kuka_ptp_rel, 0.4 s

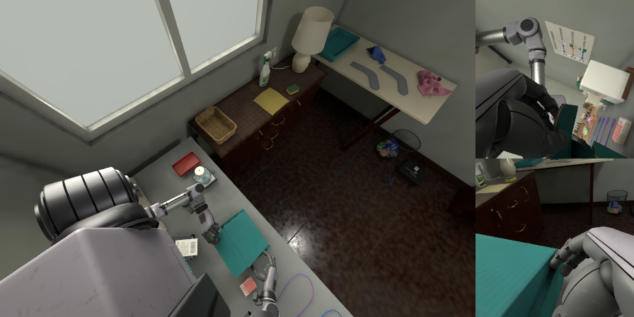R joints -38 4 100 67 -35 -28, 187 -135 93, -1 67 -74, 100 -3 -3, 73, tips 15 3 124, 25 92 125, 5 91 125, -11 41 61, -27 38 56. L joints -30 11 92 94 -95 -149, 102 81 162, 20 -81 -56, 49 57 -65, 10, tips 17 -45 123, 23 -75 125, 5 -64 123, -12 -41 59, -27 -38 54. Torso joints 741. Base. Camera 198 45 1011, 26 31 -92, 77 -64 0

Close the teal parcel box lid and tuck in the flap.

R: PTP_REL {A1 -0.01, A2 0.05, A3 -0.01, A4 0.06, A5 0.04, A6 -0.02}
R: GRIP(76.0)
R: SET_thumb({thumb_x -0.3, thumb_y -1.1, thumb_z 0.0})
R: SET_index({index_x 0.1, index_y 1.0, index_z 0.5})
R: SET_middle({middle_x 0.0, middle_y 1.2, middle_z 0.0})
R: SET_ring({ring_x 0.0, ring_y -0.3, ring_z 2.1})
R: SET_little({little_x 0.0, little_y -0.3, little_z 1.8})
L: PTP_REL {A1 0.04, A2 0.33, A3 3.45, A4 -1.16, A5 2.46, A6 -11.76}
L: GRIP(0.0)
L: SET_thumb({thumb_x 0.2, thumb_y -3.5, thumb_z -2.3})
L: SET_index({index_x 0.1, index_y 3.1, index_z -1.3})
L: SET_middle({middle_x 0.0, middle_y 2.1, middle_z -1.2})
L: SET_ring({ring_x -0.2, ring_y -1.3, ring_z -2.2})
L: SET_little({little_x -0.1, little_y -0.3, little_z -1.2})
